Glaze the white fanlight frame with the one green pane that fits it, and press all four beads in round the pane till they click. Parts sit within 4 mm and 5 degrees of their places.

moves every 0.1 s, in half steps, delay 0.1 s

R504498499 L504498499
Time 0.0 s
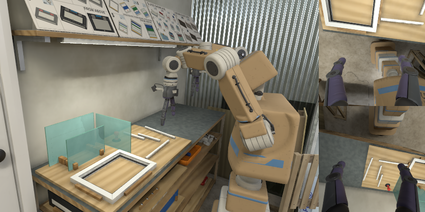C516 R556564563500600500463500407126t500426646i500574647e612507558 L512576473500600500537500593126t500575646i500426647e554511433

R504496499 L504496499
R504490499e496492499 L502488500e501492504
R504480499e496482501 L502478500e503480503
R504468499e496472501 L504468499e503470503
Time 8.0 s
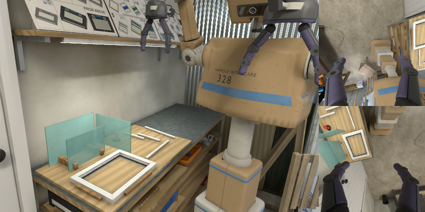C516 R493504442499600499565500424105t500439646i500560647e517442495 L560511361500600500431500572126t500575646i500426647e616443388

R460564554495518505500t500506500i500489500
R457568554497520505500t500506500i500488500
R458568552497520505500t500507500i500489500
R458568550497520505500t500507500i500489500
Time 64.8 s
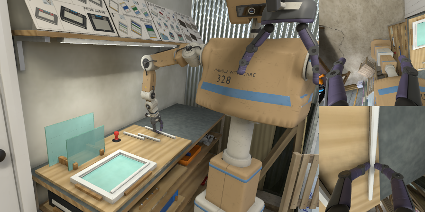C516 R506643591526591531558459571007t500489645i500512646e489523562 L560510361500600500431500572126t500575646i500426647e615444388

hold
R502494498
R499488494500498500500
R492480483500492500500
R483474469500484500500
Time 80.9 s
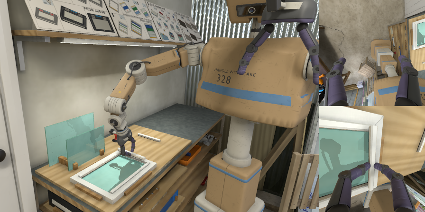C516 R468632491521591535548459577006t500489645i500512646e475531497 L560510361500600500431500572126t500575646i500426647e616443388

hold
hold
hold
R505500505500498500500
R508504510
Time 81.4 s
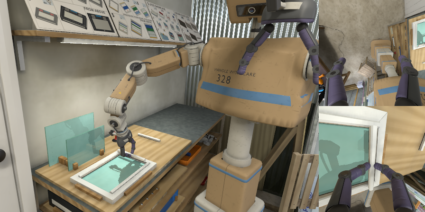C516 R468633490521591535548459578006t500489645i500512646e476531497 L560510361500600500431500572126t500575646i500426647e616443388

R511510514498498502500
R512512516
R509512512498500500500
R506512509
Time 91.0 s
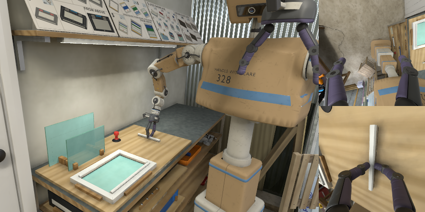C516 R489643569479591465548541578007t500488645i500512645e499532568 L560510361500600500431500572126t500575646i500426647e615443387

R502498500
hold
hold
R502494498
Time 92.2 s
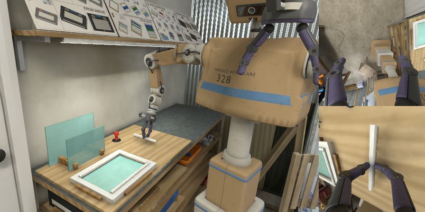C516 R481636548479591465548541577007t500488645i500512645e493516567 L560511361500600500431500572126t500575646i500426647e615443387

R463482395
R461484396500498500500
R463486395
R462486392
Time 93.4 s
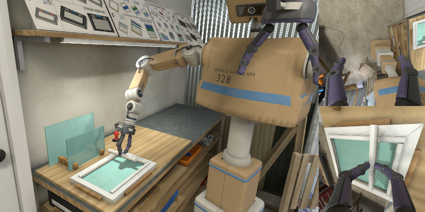C516 R456631483479591465548541578007t500488645i500512645e481530546 L560510361500600500431500572126t500575646i500426647e615443387

R463496394
R463498394
R465500397
R468502409
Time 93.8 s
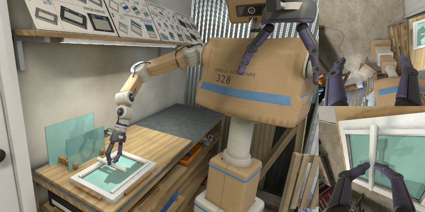C516 R447632461480591465548541578007t500488645i500512645e476536527 L560510361500600500431500572126t500575646i500426647e616443388

R473500422
R482500447
R490498465
hold
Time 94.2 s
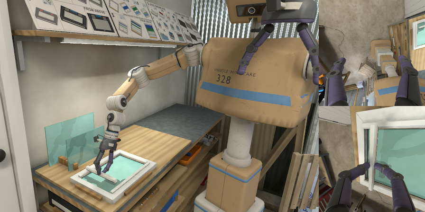C516 R442633447480591465548541578007t500488645i500512645e476539514 L560510361500600500431500572126t500575646i500426647e616443388

R501496496
hold
hold
R501500496
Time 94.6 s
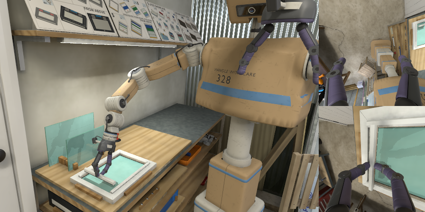C516 R441633445479591465548541578007t500488645i500512645e477539513 L560510361500600500431500572126t500575646i500426647e616443388

R498504490
R493510487502500500500
R493512485
R496512489
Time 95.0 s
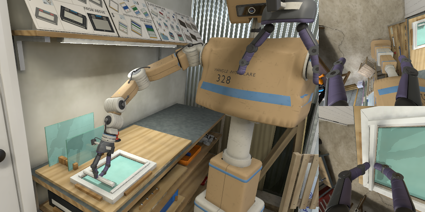C516 R440635443480592466548540578007t500488645i500512645e478540507 L560510361500600500431500572126t500575646i500426647e616443388

R499510494i500477489
R502512498
R502510498
R501508496
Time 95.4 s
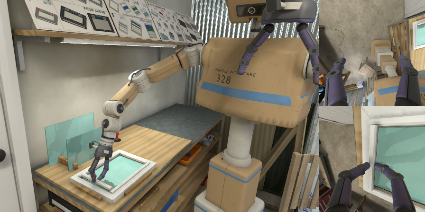C516 R439638442480592466548540578007t500488645i500512645e479542504 L560510361500600500431500572126t500575646i500426647e616443388

R501504494
R501502496
R501502494
hold
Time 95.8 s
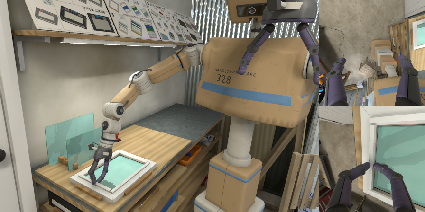C516 R438639441479592466548540578005t500488645i500510645e480543502 L560510361500600500431500572126t500575646i500426647e615443388

hold
hold
hold
R501504496
R501510496
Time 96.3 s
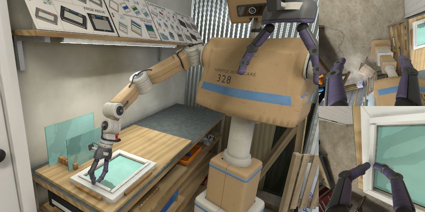C516 R438639441480592466548539578005t500489645i500511645e480543501 L560510361500600500431500572126t500575646i500426647e615444388

R502516498
R502522498i500480491
R502524498
R502526498
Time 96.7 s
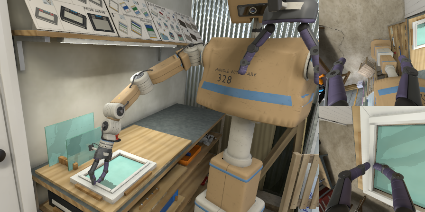C516 R438640441479592466548540578006t500488645i500511644e480543500 L561510361500600500431500572126t500575646i500426647e615444388

hold
hold
R502520498
R502516498
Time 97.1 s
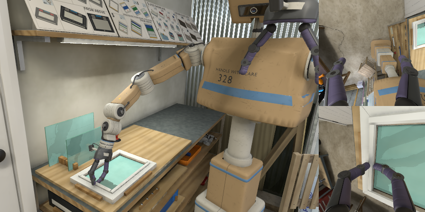C516 R438640441479591465548540578006t500488645i500511643e480543500 L561510361500600500431500572126t500575646i500426647e615444388

R502508498
R502498498
R502494500
R502492500
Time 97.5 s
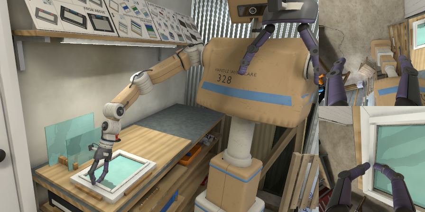C516 R438639441480592466548540578006t500489645i500511644e480543502 L560511361500600500431500572126t500575646i500426647e615444388

hold
Ri500478490
hold
hold
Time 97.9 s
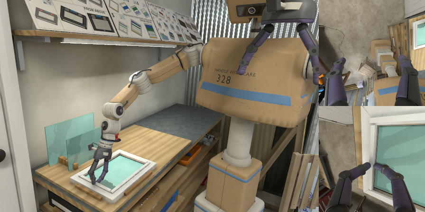C516 R438639441480592466548540578005t500489645i500511645e479543502 L560510361500600500431500572126t500575646i500426647e615443388

Rt500510496i500483493
Rt500504499i500494498
Rt500499500i500501500
Rt500497500i500503500
Rt500495500i500505500
Rt500482500i500518501
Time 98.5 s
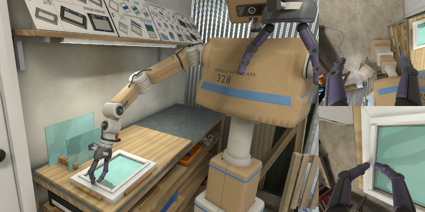C516 R438639441479592466548540578012t500486645i500515645e479543502 L560510361500600500431500572126t500575646i500426647e615443388

Rt500481501i500524501
Ri500515500
Ri500511501
Ri500509502
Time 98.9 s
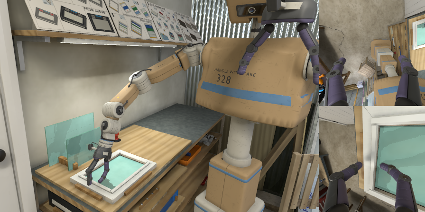C516 R438639441479592466548540578044t500467646i500528645e479542503 L560510361500600500431500572126t500575646i500426647e616443388

R505498503i500510502
R505492503i500511502
R505484503i500511502
R503464503503500497500i500510502
R502440502505500497500i500504501
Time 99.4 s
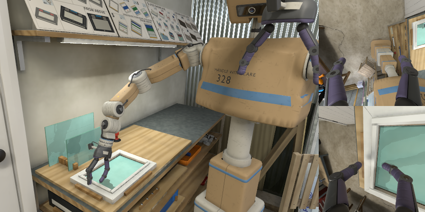C516 R438637441480592466548540578054t500467646i500537647e478540504 L560510361500600500431500572126t500575646i500426647e616443388

R504418499511500494500i500496500
R502406500514500491500i500494499
R503400497518500490500i500494499
R504404499518500490500
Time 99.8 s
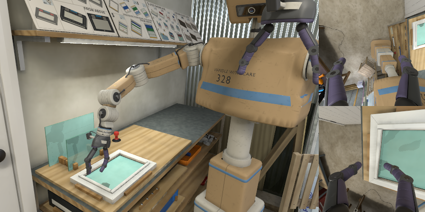C516 R438621441484595473550532581052t500467646i500535647e474530503 L560510361500600500431500572126t500575646i500426647e616443388

R504422499514500491500
R504442501511500494500
R504466501507500496500
hold
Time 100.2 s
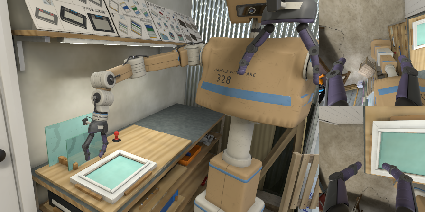C516 R438607441489598481551522583050t500467646i500533647e473523498 L560510361500600500431500572126t500575646i500426647e616443388

hold
hold
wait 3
R506498501
hold
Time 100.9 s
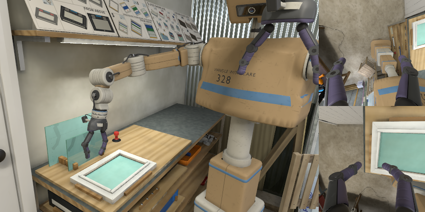C516 R438606441489598482551521583050t500467646i500533647e473522497 L560510361500600500431500572126t500575646i500426647e616443388

hold
hold
hold
hold
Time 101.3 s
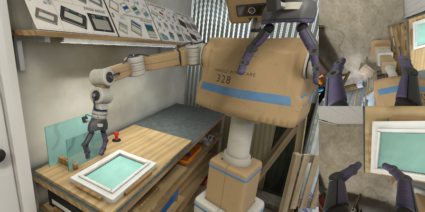C516 R438607441489598482551521583050t500467646i500533647e473522497 L560510361500600500431500572126t500575646i500426647e616443388

hold
hold
hold
hold
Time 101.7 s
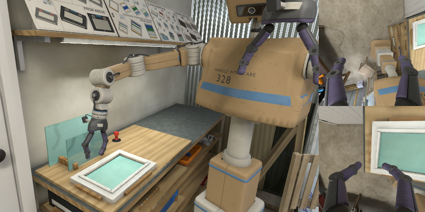C516 R438607441489598482551521583050t500467646i500533647e473522497 L560510361500600500431500572126t500575646i500426647e616443388

done
